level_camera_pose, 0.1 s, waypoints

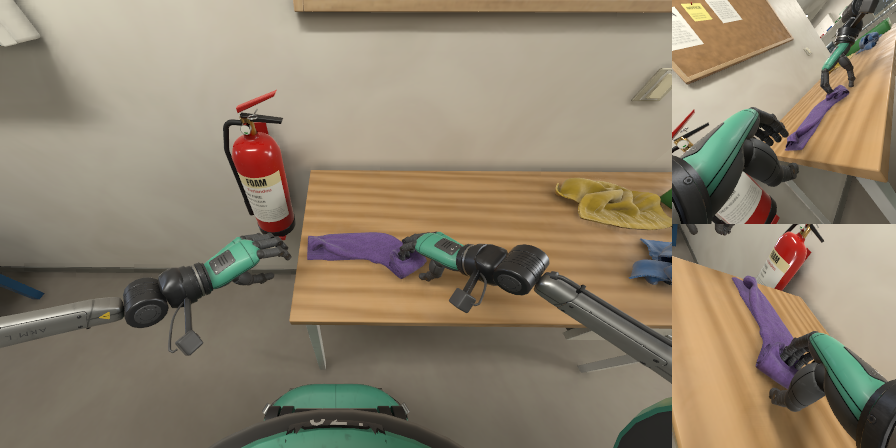R 188 474 281, -11 98 17, -58 -21 79, 46, tips 15 16 124, 21 77 125, 4 78 125, -13 78 122, -27 80 109. L -130 431 255, 47 79 38, -61 61 -51, 44, tips 15 -18 124, 21 -77 125, 4 -76 125, -12 -77 121, -27 -78 109. Base. Head 0 43. Camera 1316, 0 75 66, 100 0 0
R547618320489598517442479579046t500500500i500500500m500500500r500500500l500500500 L467608314547579538439561449044t500500500i500500500m500500500r500500500l500500500 B500500500 E500500

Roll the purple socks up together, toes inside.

R547619320489598517442479579046i500498500m500499500 L468608314547579538439561449045t500501500 E502500
